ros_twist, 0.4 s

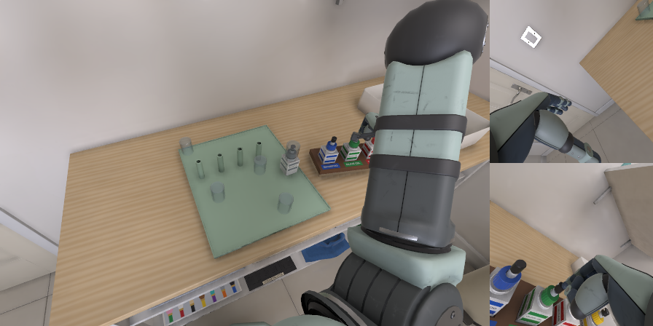R 370 -627 135, 29 -17 -94, 66 -68 32, 0, tips 18 37 68, 14 41 105, 5 37 63, -9 34 56. L 456 327 203, 0 0 -100, -100 0 0, 81, tips 13 10 103, 18 -89 104, 3 -89 105, -11 -90 102. Base. Head -33 48. Camera 117 -41 599, 56 -36 -75, -54 -84 0

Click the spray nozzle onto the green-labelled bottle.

right_twist: {linear: {x: -0.003, y: 0.003, z: -0.012}, angular: {x: 0.00, y: 0.00, z: 0.00}}
right_gripper: {position: 0.000}
right_thumb: {thumb_x: 0.000, thumb_y: 0.000, thumb_z: 0.000}
right_index: {index_x: 0.000, index_y: 0.000, index_z: 0.000}
right_middle: {middle_x: 0.000, middle_y: 0.000, middle_z: 0.000}
right_ring: {ring_x: 0.000, ring_y: 0.000, ring_z: 0.000}
left_twist: {linear: {x: 0.000, y: 0.001, z: 0.000}, angular: {x: 0.00, y: 0.00, z: 0.00}}
left_gripper: {position: 0.081}
left_thumb: {thumb_x: 0.000, thumb_y: 0.000, thumb_z: 0.000}
left_index: {index_x: 0.000, index_y: 0.000, index_z: 0.000}
left_middle: {middle_x: 0.000, middle_y: 0.000, middle_z: 0.000}
left_ring: {ring_x: 0.000, ring_y: 0.000, ring_z: 0.000}
cmd_vel: {linear: {x: 0.000, y: 0.000}, angular: {z: 0.000}}
head: {pan: 0.00, tilt: 0.00}
